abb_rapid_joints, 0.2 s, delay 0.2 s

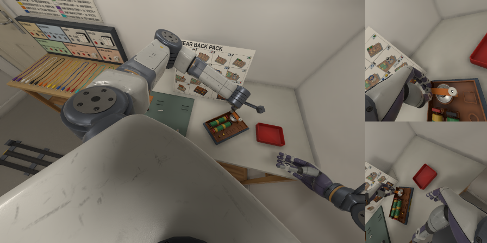R joints 46 69 -70 120 -98 35 -92, 443 -135 146, -18 89 -41, 79 -11 -60, 96, tips 15 -12 123, 21 106 124, 4 106 125, -13 107 122, -28 104 102. L joints 79 37 -106 103 36 -70 97, 573 149 67, 0 1 -100, -97 -23 0, 9, tips 16 -34 124, 24 -56 125, 6 -59 125, -9 -40 61, -21 -40 55. Torso joints 756. Base. Head 47 60. Camera 95 49 630, 33 36 -87, 74 -68 0
T_ROB_R: MoveAbsJ [46.4,68.9,-70.0,120.4,-98.3,34.6,-92.2], vmax, fine, tool0;
T_ROB_R: g_MoveTo 96.0;
T_ROB_R: Set_thumb [15.0,-12.1,123.1];
T_ROB_R: Set_index [21.1,105.7,124.2];
T_ROB_R: Set_middle [4.0,106.4,125.3];
T_ROB_R: Set_ring [-12.5,106.7,121.6];
T_ROB_R: Set_little [-28.1,104.4,102.2];
T_ROB_L: MoveAbsJ [79.1,36.6,-106.5,102.7,36.2,-70.3,96.8], vmax, fine, tool0;
T_ROB_L: g_MoveTo 8.7;
T_ROB_L: Set_thumb [15.9,-33.7,123.7];
T_ROB_L: Set_index [23.7,-56.4,124.7];
T_ROB_L: Set_middle [6.5,-58.5,125.0];
T_ROB_L: Set_ring [-9.4,-40.2,60.7];
T_ROB_L: Set_little [-20.8,-39.6,54.7];
Set_torso [756.3];
Set_base [0.0,0.0,0.0];
Set_head [47.3,60.5];

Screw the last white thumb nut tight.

T_ROB_R: MoveAbsJ [46.6,69.1,-69.9,120.5,-98.1,34.8,-92.2], vmax, fine, tool0;
T_ROB_R: Set_thumb [14.9,-12.0,123.1];
T_ROB_R: Set_index [21.1,105.6,124.3];
T_ROB_R: Set_ring [-12.6,106.7,121.6];
T_ROB_R: Set_little [-28.1,104.3,102.2];
T_ROB_L: MoveAbsJ [84.9,43.2,-113.7,102.2,42.7,-41.0,64.5], vmax, fine, tool0;
T_ROB_L: g_MoveTo 0.0;
T_ROB_L: Set_thumb [15.9,-48.5,118.6];
T_ROB_L: Set_index [21.9,-49.3,122.7];
T_ROB_L: Set_middle [5.4,-50.5,122.0];
T_ROB_L: Set_ring [-10.4,-41.2,57.1];
T_ROB_L: Set_little [-21.0,-40.8,51.6];
Set_torso [754.4];
